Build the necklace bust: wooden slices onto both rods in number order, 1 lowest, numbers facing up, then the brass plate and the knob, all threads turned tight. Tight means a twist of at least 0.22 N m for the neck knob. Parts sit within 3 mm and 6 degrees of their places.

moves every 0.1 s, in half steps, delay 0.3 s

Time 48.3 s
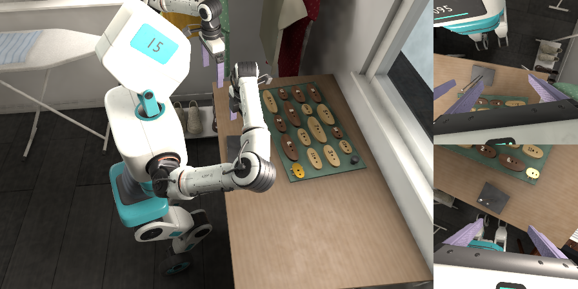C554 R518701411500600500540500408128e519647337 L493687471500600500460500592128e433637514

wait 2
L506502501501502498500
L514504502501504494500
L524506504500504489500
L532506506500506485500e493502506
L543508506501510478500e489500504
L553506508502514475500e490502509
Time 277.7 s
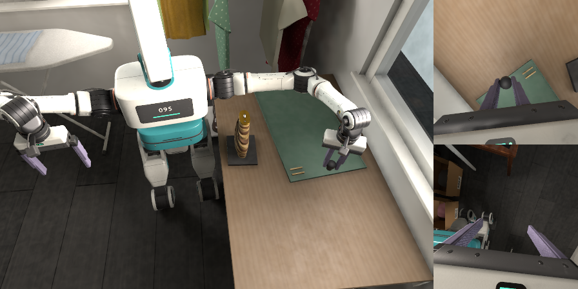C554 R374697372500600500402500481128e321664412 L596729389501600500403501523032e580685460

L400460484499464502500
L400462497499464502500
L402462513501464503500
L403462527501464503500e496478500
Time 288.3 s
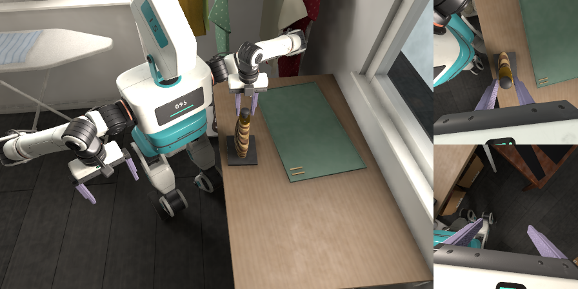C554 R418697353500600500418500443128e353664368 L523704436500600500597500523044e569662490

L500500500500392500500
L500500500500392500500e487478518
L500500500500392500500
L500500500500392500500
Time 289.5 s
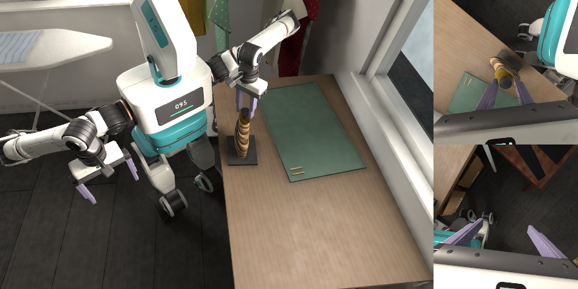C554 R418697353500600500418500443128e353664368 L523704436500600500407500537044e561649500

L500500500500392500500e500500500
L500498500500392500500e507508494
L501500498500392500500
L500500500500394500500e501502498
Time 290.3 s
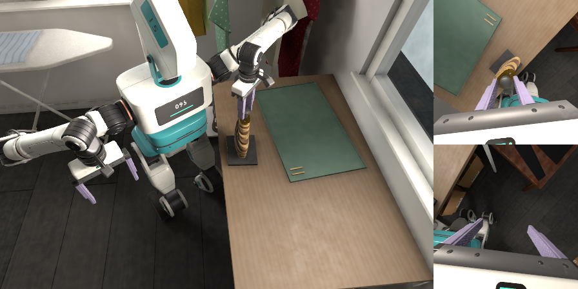C554 R418697353500600500418500443128e353664368 L523704436500600500458500409044e559647502

L500500500500406500500
L500500500500422500500
L500500500500454500500
hold
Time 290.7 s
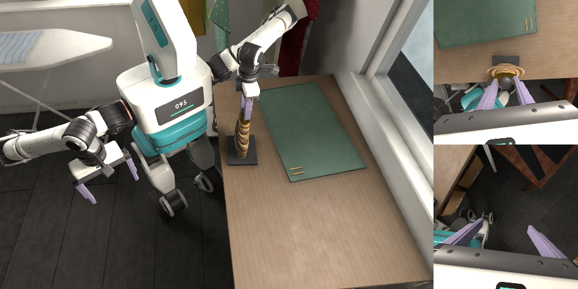C554 R418697353500600500418500443128e353664368 L523704436500600500534500406044e558646502

hold
L500500500502502501474
hold
L500500500500500500500
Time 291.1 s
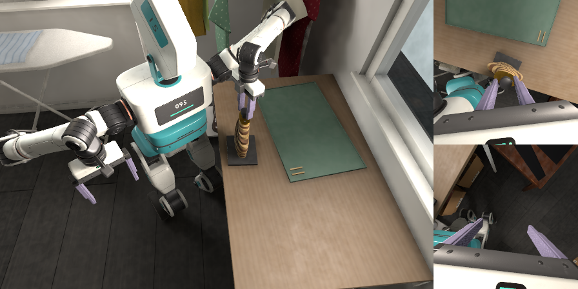C554 R418697353500600500418500443128e353664368 L523704436500600500552500415044e557645503

hold
hold
hold
hold
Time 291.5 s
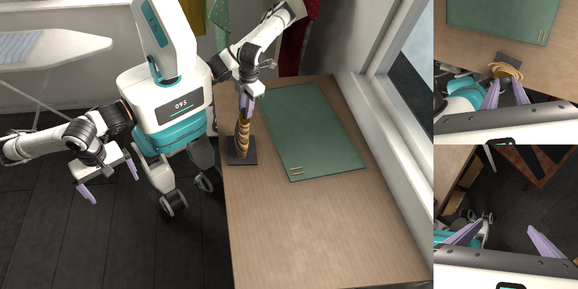C554 R418697353500600500418500443128e353664368 L523704436500600500552500414032e557645503

hold
L500500500500532500500
L500500500500566500500
L500500500500588500500
L500500500500600500500
L500500500500606500500
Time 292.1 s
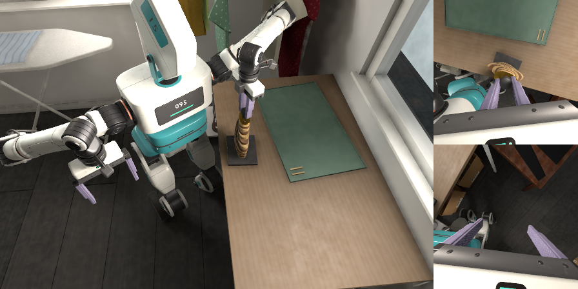C554 R418697353500600500418500443128e353664368 L523704436500600500530500405032e559647502

L499500502500606500500e514520489
L499500502500606500500
L499500502500608500500
L499500502500608500500e515520487
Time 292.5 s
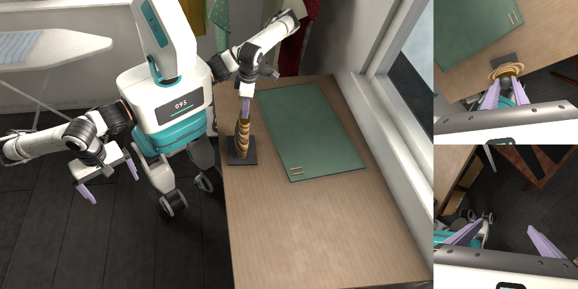C554 R418697353500600500418500443128e353664368 L523704436500600500455500411032e563651498

L499500502500608500500
L499500502500608500500
L499500502499608502500e510518487
L499500502500606500500
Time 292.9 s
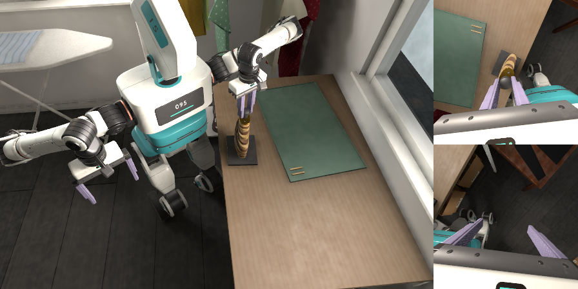C554 R418697353500600500418500443128e353664368 L523704436500600500408500462032e566656495

L501500503500606500500
L501500503502608501500e510520487
L501500503502608501500
L501500503500608500500
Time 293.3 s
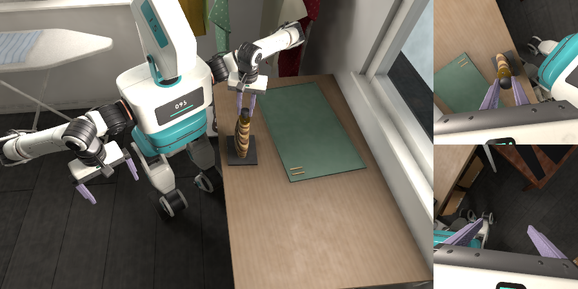C554 R418697353500600500418500443128e353664368 L523704436500600500408500540032e569660491

L501500503500608500500e504510491
L502500501502608501500e502502496
L502500501501606498500e498498499
L502500501501606498500e501502498
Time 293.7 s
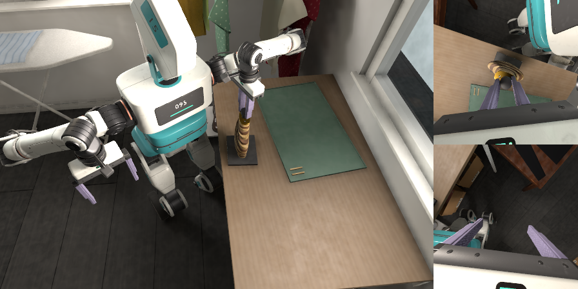C554 R418697353500600500418500443128e353664368 L523704436500600499466500594032e570664489

L502500501500608500500e499500497
L502500501500608500500e501500498
L502500501501608498500e498496499
L502500501501608498500e499500497
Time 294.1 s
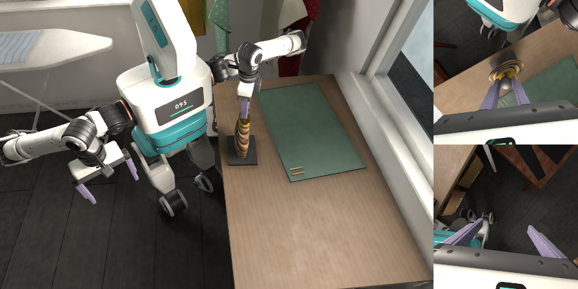C554 R418697353500600500418500443128e353664368 L523704436500600500545500589032e570664489

L502500501500604500500e498498499
L500500500500594500500e501500498
L500500500501578498512
L500500500500546500500
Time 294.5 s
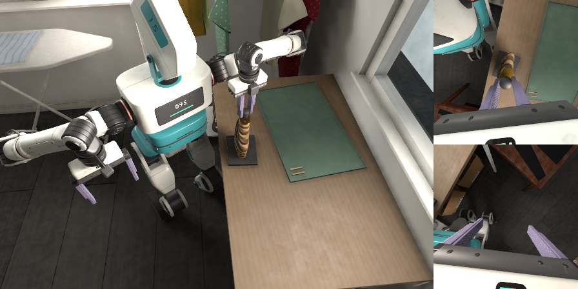C554 R418697353500600500418500443128e353664368 L523704436500600500596500529032e570664488

hold
hold
L500500500501494498500
L500500500501468498500
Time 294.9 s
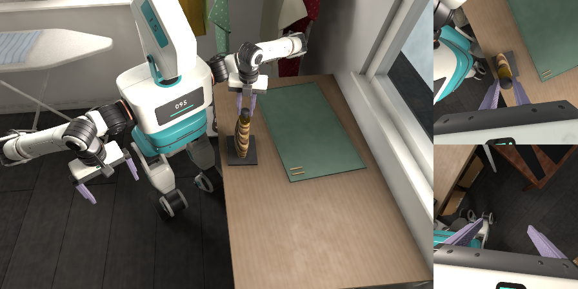C554 R418697353500600500418500443128e353664368 L523704436499600500599501483044e571666487

L500500500500436500500e493484515
L500500500500410500500
L500500500500396500500
L500500500500390500500e491480520
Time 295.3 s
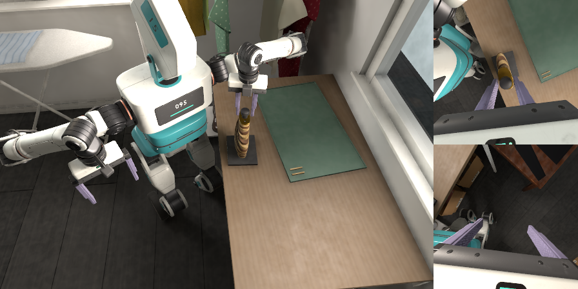C554 R418697353500600500418500443128e353664368 L523705436500600500600500500044e570664488

L500500500498390499500
L500500500498390499500e488478521
L500500500499390502500
L500500500499390502500
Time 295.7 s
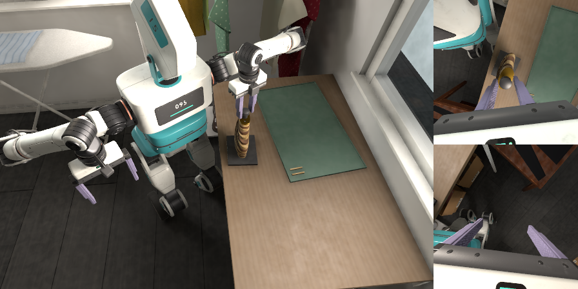C554 R418697353500600500418500443128e353664368 L523705436500600500571500570044e568659492

L500500500500390500500e486478516
L500500500500390500500
L498498499500388500500e484478517
L500500500500388500500
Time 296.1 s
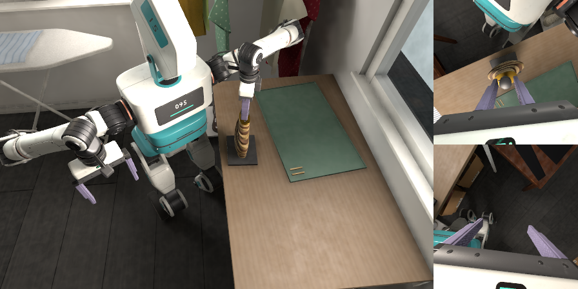C554 R418697353500600500418500443128e353664368 L523705436500600500496500600044e566655496

L500500500500390500500e484478517
L500500500500390500500
L500500500500390500500
L500500500500390500500
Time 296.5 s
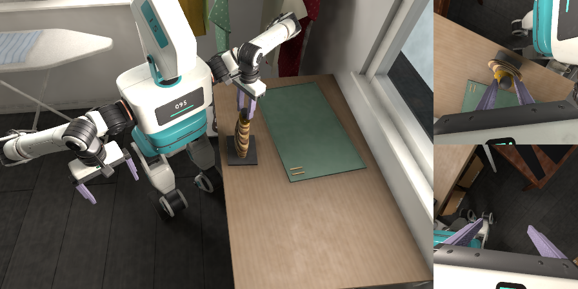C554 R418697353500600500418500443128e353664368 L523705436500600500423500564044e562651499

L500500500498390499500
L500500500501390498500e497496501
L500498500500390500500e505506494
L501500498500390500500
